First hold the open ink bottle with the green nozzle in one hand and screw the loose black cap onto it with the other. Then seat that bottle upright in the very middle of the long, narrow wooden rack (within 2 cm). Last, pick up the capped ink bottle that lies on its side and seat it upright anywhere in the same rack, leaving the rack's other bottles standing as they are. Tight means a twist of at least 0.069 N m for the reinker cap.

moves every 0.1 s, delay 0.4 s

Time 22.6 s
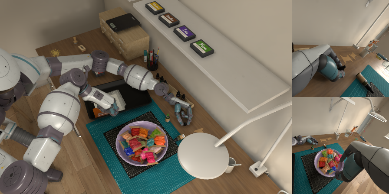C550 R450764450506599513590500457026t521526653i522590655m509554593e394722344 L554841488509549413401500490005t523460653i524423655m509445583e421799581

Lt497493498i501507498m500500497
Li501508498
Lt499496499i501504499
Lt500500501i500499500m500500502
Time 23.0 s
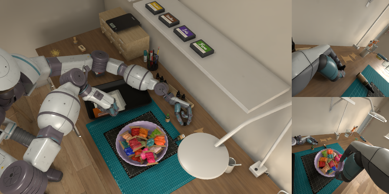C550 R450764450506599513590500457026t521526653i522590655m509554593e394722344 L554841489509549413401500490005t524460653i524424655m509445583e421800581

Lt500501500
Li500499500
Lt499501499i499499500
Lt499502500i499498500
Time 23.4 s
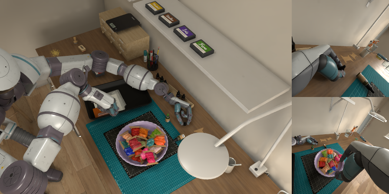C550 R450764450506599513590500457026t521526653i522590655m509554593e394722344 L554841489509549413401500490005t524460653i524424655m509445581e421800581

Lt499506500i499494500
Lt498509500i498490500m500501504
Lt497510500i498489500m500502505
Lt496508500i498490500m499500507
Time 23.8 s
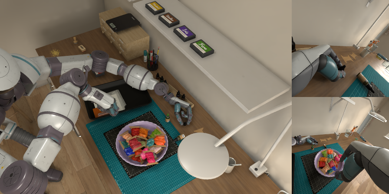C550 R450764450506599513590500457026t521526653i522590655m509554593e394722344 L554841489509549413401500490007t524461653i524423655m509445583e421800581

Lt496505500m499499506
Lt497500500m500499505
Lt498494499i500503500m500500501
Lt499490499i501508500m500500496
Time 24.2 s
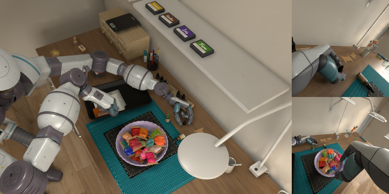C550 R450764450506599513590500457026t521526653i522590655m509554593e394722344 L554841489509549413401500490017t524469653i523416654m509446586e421800581

Lt499489498i501510499
Lm500500496
L500499501t498497499m500500496
L500495503t498502500i499500500m500500496
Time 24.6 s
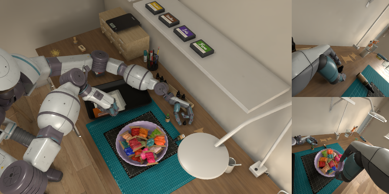C550 R450764450506599513590500457026t521526653i522590655m509554593e394722344 L554841489509549413401500490022t523470653i522412654m509446592e421800581

L500487505502499499500t498504501i499498501m500500496
L499478506504498500500t499507502i499494502m500500499
L498477505508496501500t499507501i499495501m500500504
L498482501511495502500e505458510
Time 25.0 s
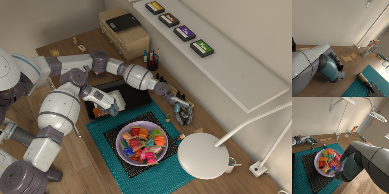C550 R450764450506599513590500457026t521526653i522590655m509554593e394722344 L554841489509549414401500490007t523461651i523421653m509446585e421800581

L498487497512494502500t500502500e506467504
L499488496514493503500m500500503
L499485495518491504500
L499481493521489505500m500500503
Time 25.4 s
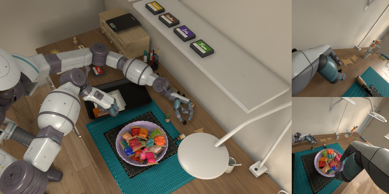C550 R450764450506599513590500457026t521526653i522590655m509554593e394722344 L554833491512556418401500485017t521468653i523415655m509446586e421789585

L500479492522488506500m500500503
L500479491522488507500
L500482492521489509500m500500502e523474468
L500484492520490509500
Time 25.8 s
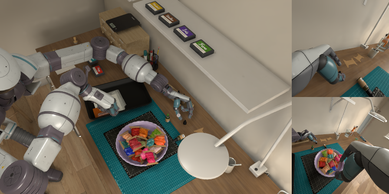C550 R451764450506599513590500457026t521526653i522590655m509554593e394722344 L553828490517574435403500474019t521469653i522415655m509446589e424777586

L500486493517491508500
L499489493513493507500
L499493496510495506500
L500496497507497504500
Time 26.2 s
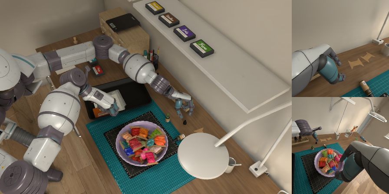C550 R450764450506599513590500457026t521526653i522590655m509554593e394722344 L554820489518591463409500458018t521469653i522415655m509446592e431767576

L500498498
L500500499501500501500
hold
hold
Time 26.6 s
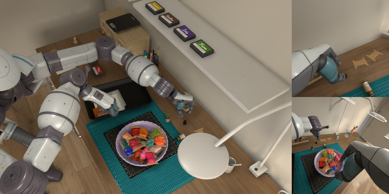C550 R450764450506599513590500457026t521526653i522590655m509554593e394722344 L553816487512597481414501449018t521469653i522415655m509446592e438761565

Li500499500
Lt500507502i500491502m499499504
Lt500521503i504476503m498490533
Lt501529501i508472501m498460555
Lt501530498i508471497m500434550
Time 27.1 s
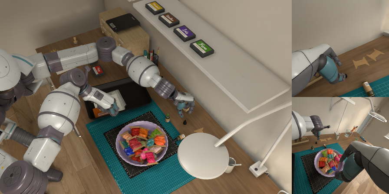C550 R450764450506599513590500457026t521526653i522590655m509554593e394722344 L553816487511598483414501449018t521469653i522415655m509446592e439760562

Lt500525496i507482497m502443525
Lm502472505
Li502495499m501485500
Li501496499m501490500
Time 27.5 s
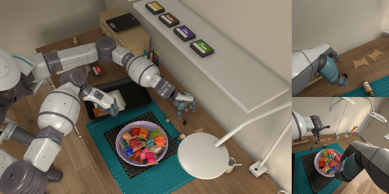C550 R450764450506599513590500457026t521526653i522590655m509554593e394722344 L553816487511598483414501449069t521494655i528388657m506422641e439760562

hold
L500502500501500501500t500492501i500505500m500508500
L500507500502500502500t500488501i500509501m500512500
L501510500504500502500t500487501i500511500m500512500
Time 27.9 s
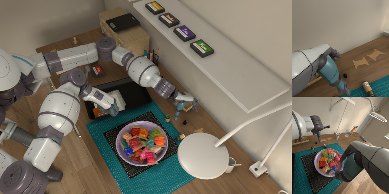C550 R450764450506599513590500457026t521526653i522590655m509554593e394722344 L553816487511598483414501449119t521513652i533372654m509374654e439760562

L502510501504500502500t500489500i500510500m500509500
L502508501504500502500t500489500i500510500m500509500
L501508501504500502500t500489500i500510500m500510500
L501508500504500502500t500489500i500510500m500511500
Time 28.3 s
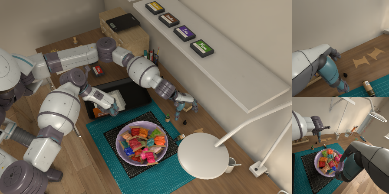C550 R450764450506599513590500457026t521526653i522590655m509554593e394722344 L553818487509598485414500449104t521504653i534379655m509381654e439760561

L501509500504500503500t500489500i500510500m500511500e504498489
L501509500504500503500t500490500i500510500m500511500
L501508500504500502500t500491500i500511500m500510500
L501509500504500502500t500491500i500511500m500511500
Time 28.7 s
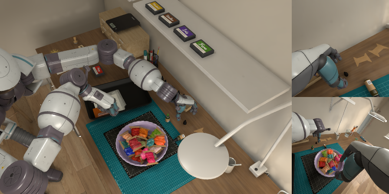C550 R450764450506599513590500457026t521526653i522590655m509554593e394722344 L554821488506599491414501449077t521490653i533392655m509393654e441761558

L501508501504500502500t500491500i500511500m500511500
L501506500503500501500t500491500i500507500m500505500
Lt500498500i500505500m500505500
L500500500501500500500t500497500i500504500
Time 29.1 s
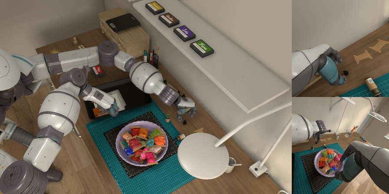C550 R450764450506599513590500457026t521526653i522590655m509554593e394722344 L554825488503600496414500449054t521479653i533404655m509405654e442761553

Lt500500499i500501500m500501500
Lt501495499i500503499m500502499
L500503500t500498500i500501500m500501500
L500508500t500499500i500501500m500501500
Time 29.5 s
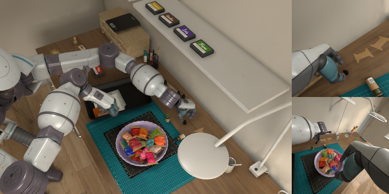C550 R451764450506599513590500457026t521526653i522590655m509554593e394722344 L554827488501600500414501449033t521470653i533416655m509416655e443762551

L500513501t500497500i500503500m500503500
L500516501t500501500i500499500m501500500
L500518500t500500501i500499500m500499500
L500518500e500505499
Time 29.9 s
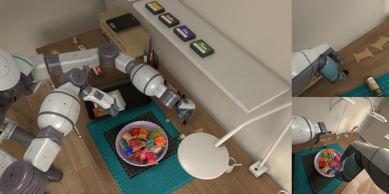C550 R450764450506599513590500457026t521526653i522590655m509554593e394722344 L554828488501600501414501449028t522466653i533418654m509418654e443762550

L500516500
L500512501
L500507500
hold
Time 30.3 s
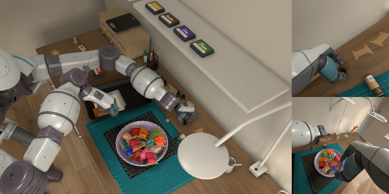C550 R450764450506599513590500457026t521526653i522590655m509554593e394722344 L554834489500600501414501449028t522466653i533418654m509419654e443765550

hold
hold
L500504500500499501500t500501499
Lt500497499i500501500m500501500
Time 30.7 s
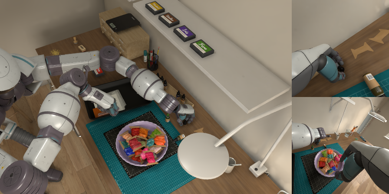C550 R450764450506599513590500457026t521526653i522590655m509554593e394722344 L554839489501600500414501449028t521466654i533418654m509418654e443767549

Lt500495500i500505500m500505500
L500503500500500500500t500493500i500508500m500508500
Lt500497500i500505500m500505500
Lt500496500i500505500m500505500
Lt500496500
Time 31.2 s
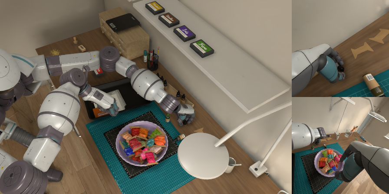C550 R450764450506599513590500457026t521526653i522590655m509554593e394722344 L554839489500600500414500448026t521465653i533418654m509419654e443767549

Lt500495500i500503500
L500504501t501497499i500501499
Lt501494498i499502499m500502499
Lt501490497i499504499m500503498
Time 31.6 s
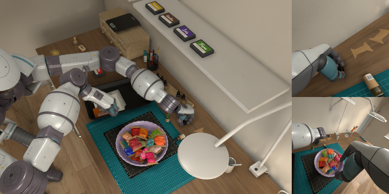C550 R450764450506599513590500457026t521526653i522590655m509554593e394722344 L554839488500600500414500448016t521462653i534425655m509425654e443767549

hold
Li500505499m500503499
hold
hold
